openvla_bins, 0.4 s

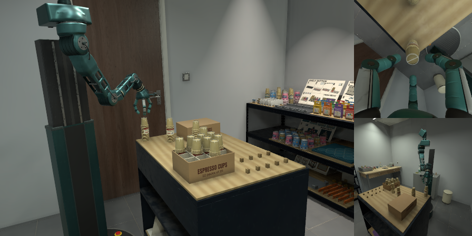R -226 -40 1714, 5 98 21, -72 19 -67, 62, tips 0 -39 152, 34 20 153, -34 20 152. Base. Camera 534, -5 -97 -22

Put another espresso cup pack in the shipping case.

127 132 131 127 128 128 106 128 128 128 128 128 128 128 128 128 128 128 128
